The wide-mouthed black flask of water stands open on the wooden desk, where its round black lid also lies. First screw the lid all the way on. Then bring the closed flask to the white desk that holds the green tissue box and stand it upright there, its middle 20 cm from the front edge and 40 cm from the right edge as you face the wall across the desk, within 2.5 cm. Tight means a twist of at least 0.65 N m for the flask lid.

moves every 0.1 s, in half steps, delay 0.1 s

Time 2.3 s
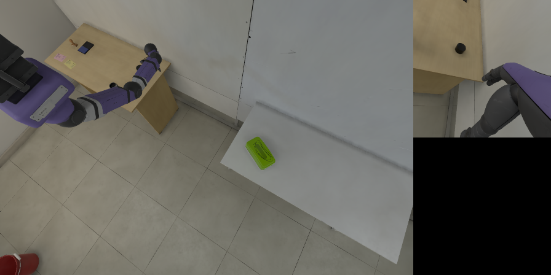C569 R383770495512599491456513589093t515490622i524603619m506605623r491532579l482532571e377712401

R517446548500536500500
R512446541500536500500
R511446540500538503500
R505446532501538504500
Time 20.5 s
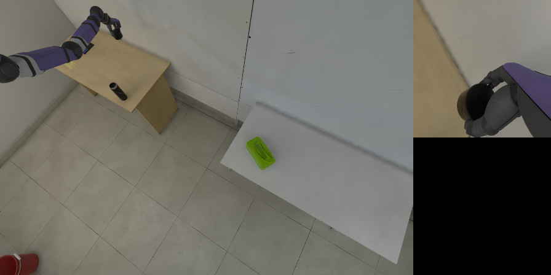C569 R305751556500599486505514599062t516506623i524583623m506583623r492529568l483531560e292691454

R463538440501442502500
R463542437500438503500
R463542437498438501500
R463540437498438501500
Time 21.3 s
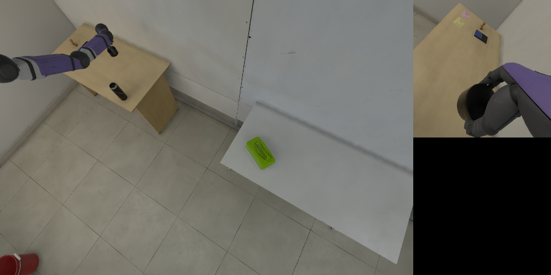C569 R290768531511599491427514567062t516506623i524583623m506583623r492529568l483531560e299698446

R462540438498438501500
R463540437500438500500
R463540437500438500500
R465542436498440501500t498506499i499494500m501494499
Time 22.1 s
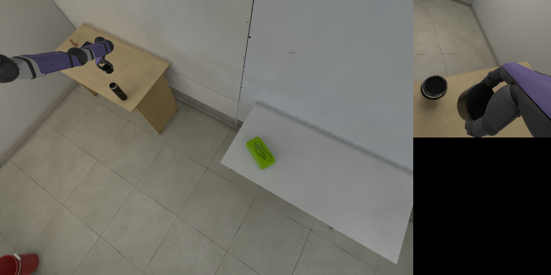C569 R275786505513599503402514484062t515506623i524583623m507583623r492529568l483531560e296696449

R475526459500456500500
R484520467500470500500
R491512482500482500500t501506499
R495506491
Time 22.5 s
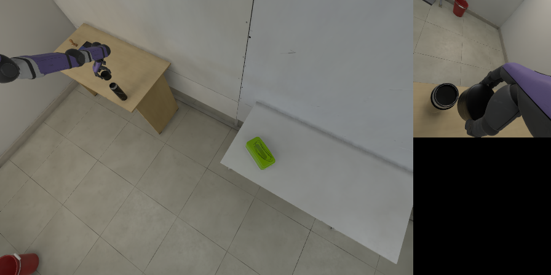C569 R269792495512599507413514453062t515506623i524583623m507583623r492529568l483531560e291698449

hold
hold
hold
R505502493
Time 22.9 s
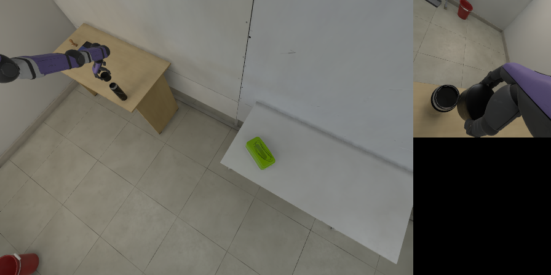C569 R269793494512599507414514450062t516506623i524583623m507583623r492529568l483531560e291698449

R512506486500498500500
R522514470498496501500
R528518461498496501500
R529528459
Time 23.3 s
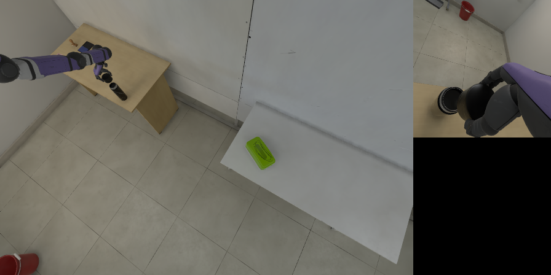C569 R272795490511599507415513449062t516506623i524583623m507583623r492529568l483531560e292700447

R522532470500496500500
R513528485
R504520492
R500510500
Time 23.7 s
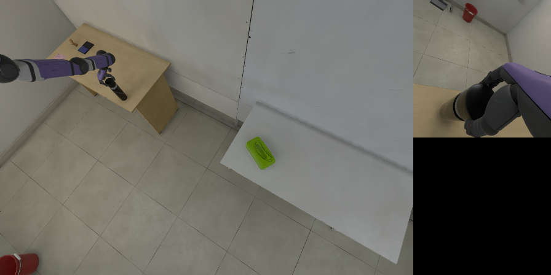C569 R276801484511599507416513447062t516506623i524583623m507583623r492529568l483531560e294705441

hold
hold
hold
R500500500t499508499i499493500m499493499r500501498
R500504500t500514499i499490500m499489499
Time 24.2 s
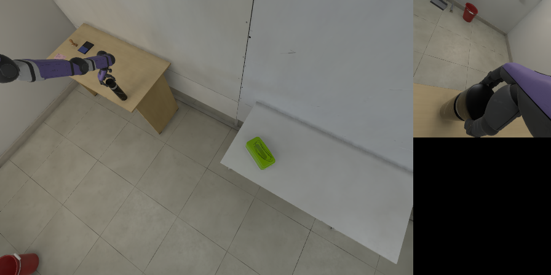C569 R276802484511599507416513447062t516506623i524583623m507583623r492529568l483531560e294705441

R500508500t500518498i499488500m499487498r500500497l500500499
R500512500r500500496
R500512500l500500498
R500500500m500489498r500500497
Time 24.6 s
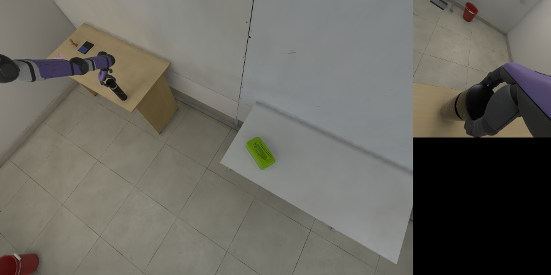C569 R276803484511599507416513447061t516506623i524582623m506582623r492529566l483531558e294705441

hold
hold
hold
hold
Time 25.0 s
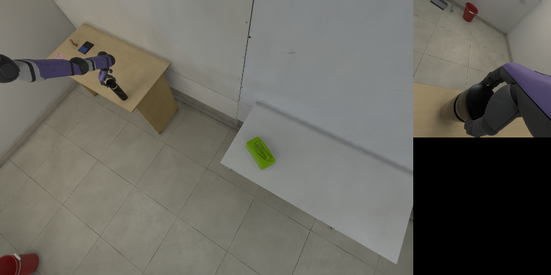C569 R276803484511599507416513447061t516506623i524582623m506582623r492529565l483531557e294705441

hold
hold
R500502500
R500508500
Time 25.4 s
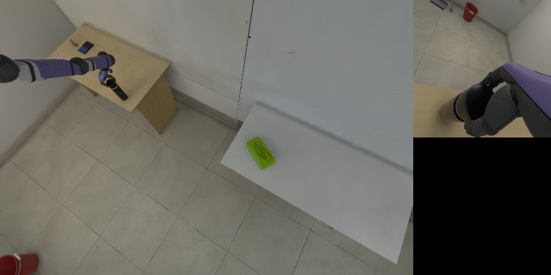C569 R276803484511599507416513447061t516506623i524582623m506582623r492529564l483531557e293705441

R500510500
R498510501
R498512501
R500512500t499518497r500500498
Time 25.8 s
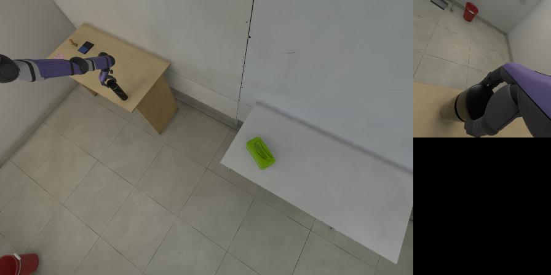C569 R276805484511599507416513447061t516506623i524582623m506582623r492529564l483531557e293705442

R500512500
R500500500
R499498498
hold
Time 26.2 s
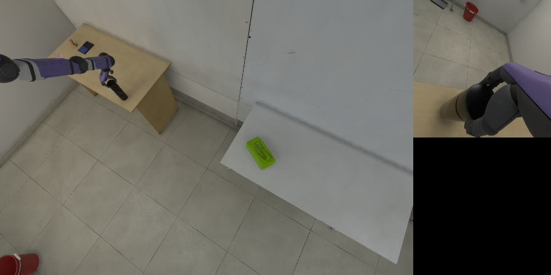C569 R276806484511599507416513447061t516507623i524583623m506582623r492529564l483531557e293704442

hold
hold
hold
Rt498522497i499486499m501487498
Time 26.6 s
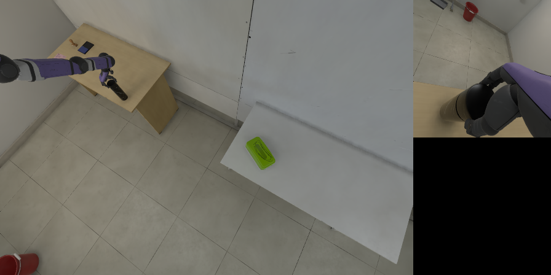C569 R276806484511599507416513447061t516507623i524582623m506582623r492529564l483531557e293704442

R499506496t499532493i498481498m500482496
R498512494t500533493i498480498m500481496
R499516493
R498516491t501534492
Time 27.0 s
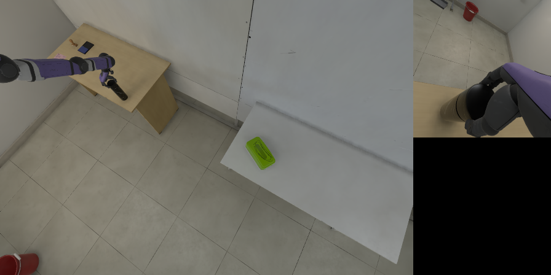C569 R276806484511599507416513447060t515507623i524581623m506581623r492529564l483531557e293705442

Rt502535492i498482498
R497512490
R497512490500508500500
R495514491500518500500
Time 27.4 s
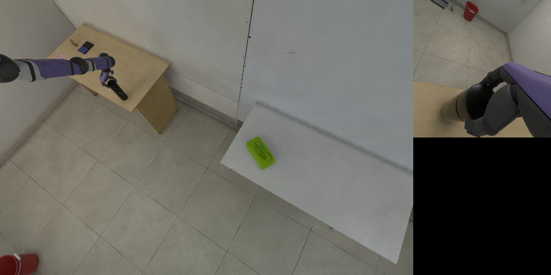C569 R276807484511599508416513447060t515507623i524581623m506581623r492529564l483531557e293705441

R495514491497528500500
R495514491497536500500
R497514492500540500500
R497514492500540500500
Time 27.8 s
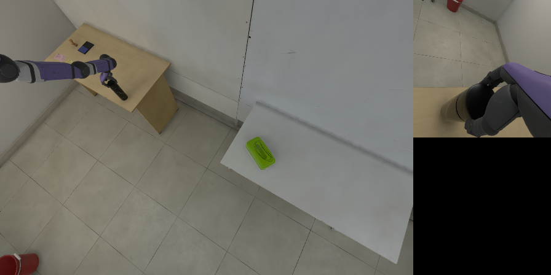C569 R276807484513599505407513466060t515507623i524581623m506581623r492529564l483531557e294709437

R497514492498540501500
R497514492498540501500
R498514491498540501500
R497516492500540500500
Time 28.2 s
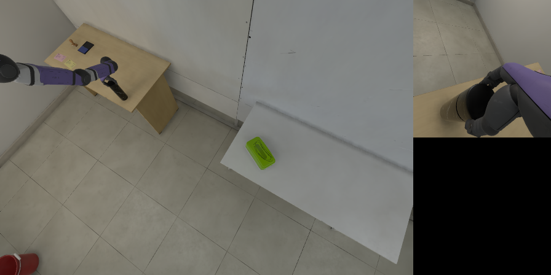C569 R276807485513599501401513494060t515507623i524581623m506581623r492529564l483531557e293715428

R497516492500540500500
R498516491498540501500
R498514491498540501500
R498516491498540501500
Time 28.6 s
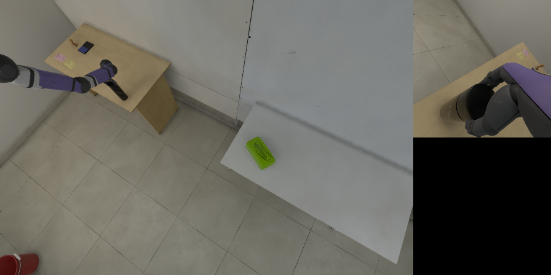C569 R276807485513599498403513522060t514507623i524581623m506581623r492529564l483531557e291720419

R498516491498542501500
R499516493497542500500
R499516493497540500500
R498516491500540500500
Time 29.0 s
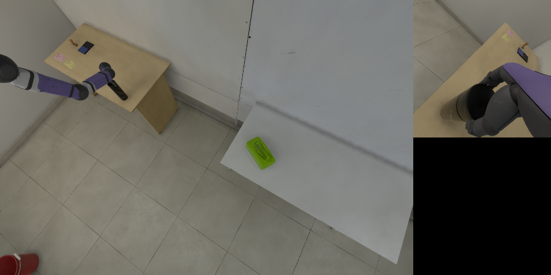C569 R276807485512599494414513549060t514507623i524582623m506582623r492529564l483531557e287724410

R498516491500540500500
R498516491498540501500
R499518493498540501500
R501518492498540501500
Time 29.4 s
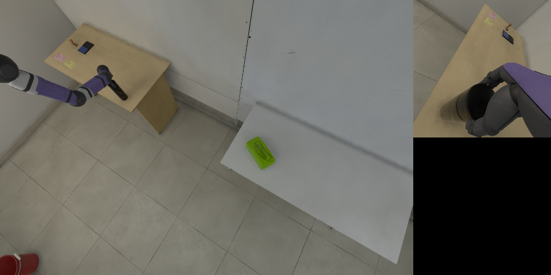C569 R276807485509599491431512571060t514507623i524582623m506582623r492529564l483531557e283727401

R500518490497540500500
R500516490497540500500
R500518490498540501500
R501518492500540500500
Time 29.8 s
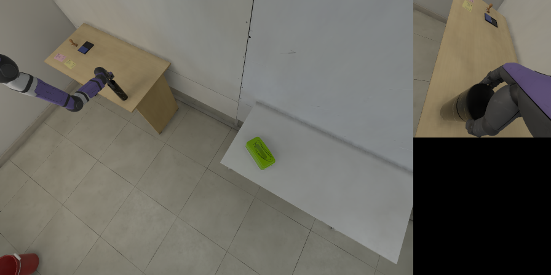C569 R277807485506599489453513588060t514507623i524582623m506582623r492529564l483531557e279729393

R500518490499540498500
R500518490497540500500
R500518490498540501500
R501520489498540501500
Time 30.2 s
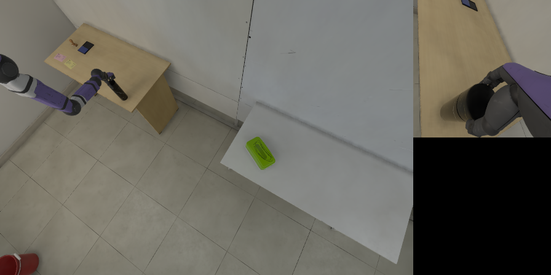C569 R277807485503599488480512597060t514507623i524582623m506582623r492529564l483531557e276730387

R501520489497540500500
R501520489497542500500
R501520489497542500500
R501520489497540500500
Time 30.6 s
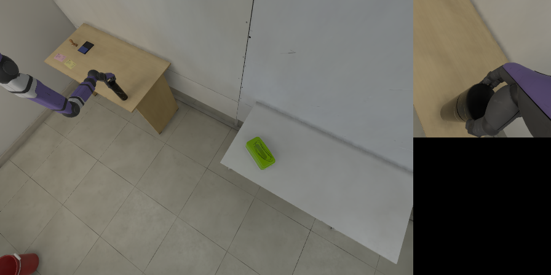C569 R277807486499599488509512599059t514507623i524582623m506582623r492529564l483531557e275730384

R500520487497540500500
R500520487499540498500
R500520487497540500500
R500520487497540500500
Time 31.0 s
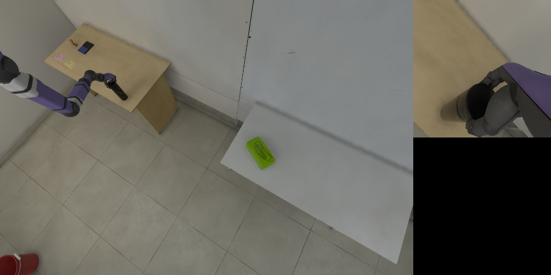C569 R277807485495599489536512592059t514507623i524582623m506582623r492529564l483531557e275730385

R500520487497540500500
R500520487497540500500
R500520487497540500500
R500520487497540500500
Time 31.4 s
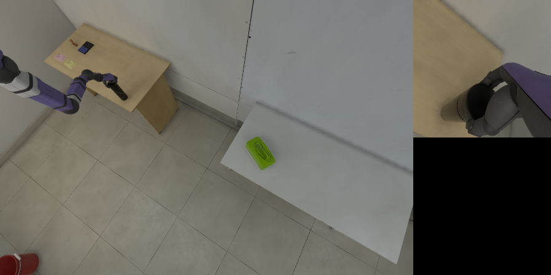C569 R278807485492599491561512578059t514507623i525582623m506582623r492529564l483531557e273729389

R500520487497540500500
R499518486497540500500
R499518486497540500500
R499520486496540501500
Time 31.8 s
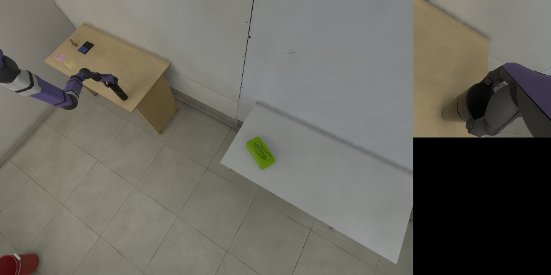C569 R278807485490599494581512558059t514508623i525582623m506582623r492529564l483531557e270728396

R499518486497540502500
R499518486498540501500
R499518486497540500500
R499518486496540501500
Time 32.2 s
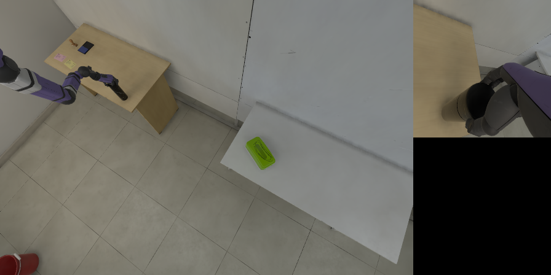C569 R278807485488599498594512533059t515508623i525583623m506582623r492529564l483531557e266726404

R499518486496540501500
R499518486497540500500
R499516486497540500500
R499516486497540500500
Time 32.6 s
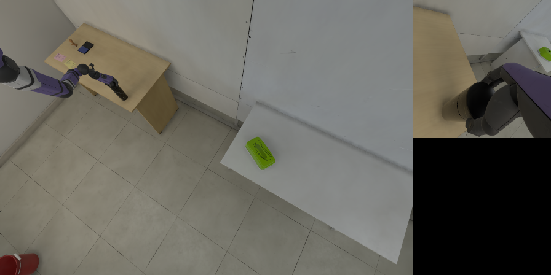C569 R278808485487599501599513505059t515508623i525583623m506582623r492529564l483531557e262723414

R500516487497540500500
R500516487496540501500
R499516486497540502500
R499516486498540501500
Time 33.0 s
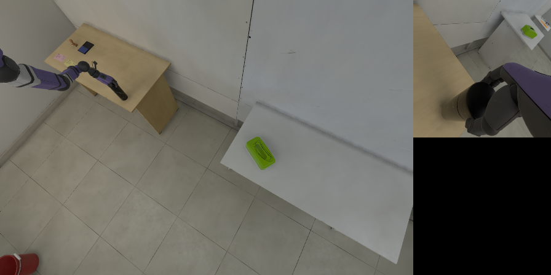C569 R278808484487599504596513477059t515508623i525583623m506582623r492529564l483531557e259718423

R499516486497540500500
R499516488497538500500
R500514487498532501500
R500514487497522502500
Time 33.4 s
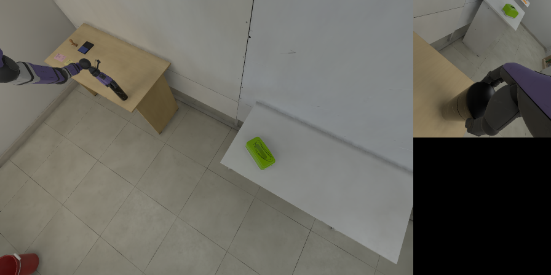C569 R278808484489599508586513451059t515508623i525583623m506582623r492529564l483531557e257712432

R500514487497512502500
hold
hold
R499514488497502500500
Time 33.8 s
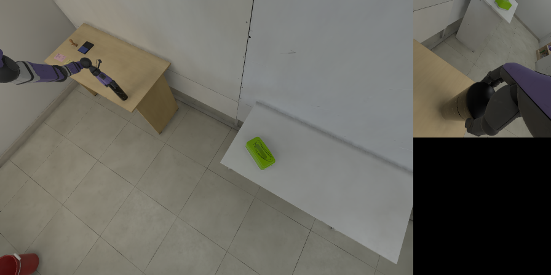C569 R277808484489599508582514445059t516508623i525583623m506582623r492529564l483531557e257711434

hold
hold
R499506493
R499498498498500501500
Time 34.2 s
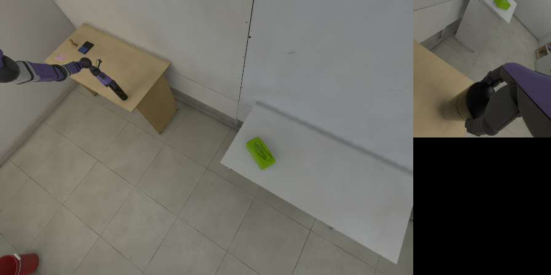C569 R277808484490599508582513444059t516508623i525583623m506582623r492529564l483531557e257710435

R500492500
R500488500500498500500
R500488503500492500500
R498492504500480500500
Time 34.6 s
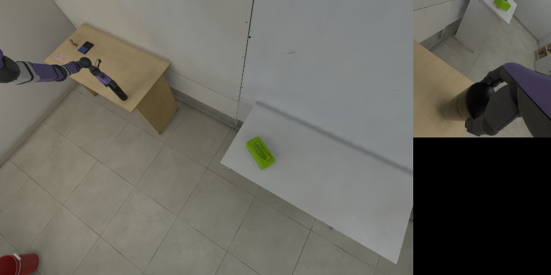C569 R277807484489599507583513445059t516508623i525583623m506582623r492529564l483531557e257710435

R500496503500462500500
R500498500500446500500
R500498503500434500500
R500498503502426499500
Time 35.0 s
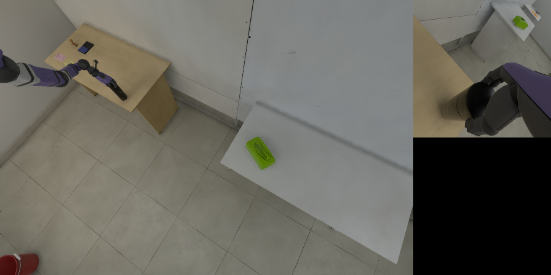C569 R277807484487599503596513474059t516508623i525583623m506582623r492529564l483531557e257715428

R500496503502424499500
R501498502500424500500
R498496504501424502500
R498498504501424502500
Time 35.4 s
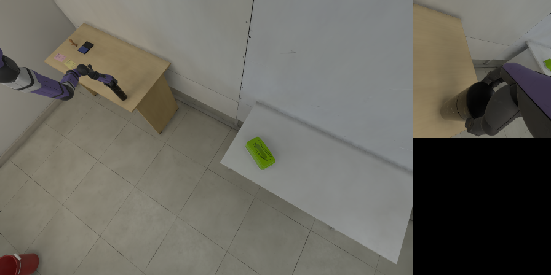C569 R277807484488599495595513528059t516508623i525583623m506582623r492529564l483531557e263724411

R498496504501424502500
R498496504503424500500
R498496501503424500500
R500498503501424502500
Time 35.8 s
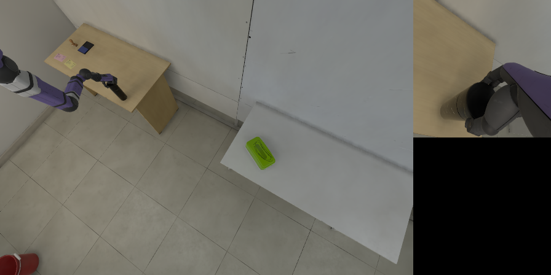C569 R277807484492599490565513574059t516508623i525583623m506582623r492529564l483531557e271729393

R498496504501424502500
R498496504501424502500
R497496502501424502500
R497496502500424503500
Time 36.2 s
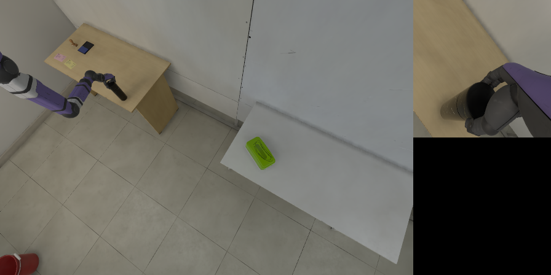C569 R277807484499599487516513598059t516508623i525583623m506582623r492529564l483531557e275730384

R497496502500424503500
R500496503501424502500
R498496501500424500500
R498496501498424501500
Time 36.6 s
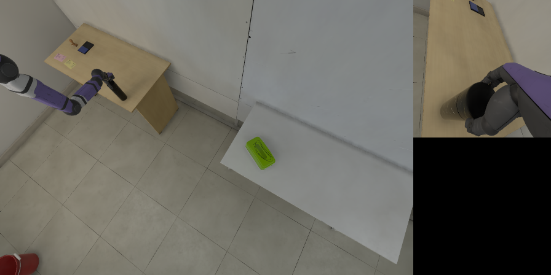C569 R276807484506599489462513591059t516508623i525583623m506582623r492529564l483531557e277730388

R500496503498424501500
R501496502498424501500
R499496498497424502500
R500494500497424502500
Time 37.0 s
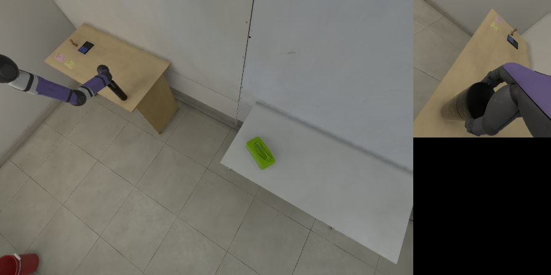C569 R276807484511599494419513557059t516508623i525583623m506582623r492529564l483531557e283727402

R500496500497424500500
R500496500497422500500
R498494501498422501500
R501492502498426501500
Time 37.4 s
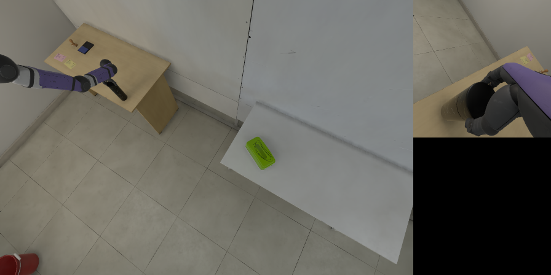C569 R276807484513599500401513505059t516508623i525583623m506582623r492529564l483531557e291719421

R499494498497436500500
R500496500499446498500
R500500500500462500500
R501506502500478500500
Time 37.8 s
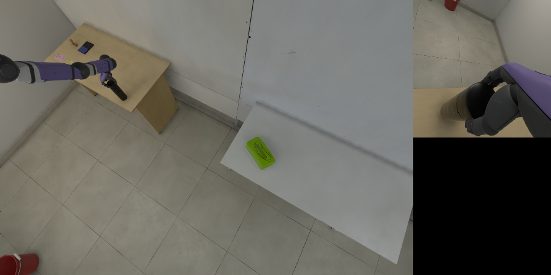C569 R276807484512599505409513462059t516508623i525583623m506582623r492529564l483531557e294709436

R500510500500490500500
R500510500
R500510497
R500510497499500498500
